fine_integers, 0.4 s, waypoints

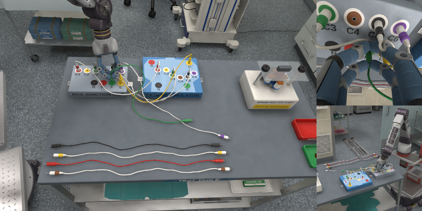R 786 38 74, -1 -38 -93, 100 -6 1, 0, tips 18 -5 147, 18 6 148, -18 8 147, -18 -8 146. Base. Camera 705 -570 767, 25 49 -84, 93 -35 8
78602,3816,7384,20748,19423,-3894,0,1842,-452,14708,1842,615,14770,-1842,784,14707,-1842,-822,14630,0,0,0

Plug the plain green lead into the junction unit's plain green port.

78585,3716,6102,20811,19474,-3790,0,1842,591,14189,1842,-998,13960,-1842,-867,14020,-1842,803,14025,3,2,-1
